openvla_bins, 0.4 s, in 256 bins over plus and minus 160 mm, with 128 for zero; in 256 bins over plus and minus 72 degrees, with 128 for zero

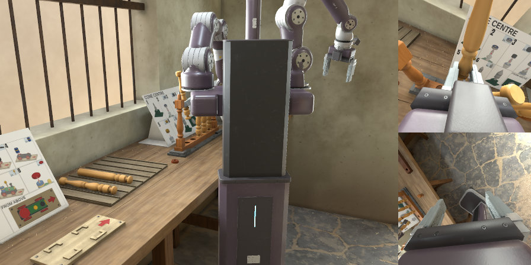R 585 -242 1521, 2 86 51, 70 35 -62, 94. L -65 -150 1828, -82 40 40, 26 -36 89, 29. Base. Camera 1378, -1 -97 -26

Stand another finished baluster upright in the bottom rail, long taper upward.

128 128 128 128 128 128 255 158 183 143 123 138 149 0 128 128 128
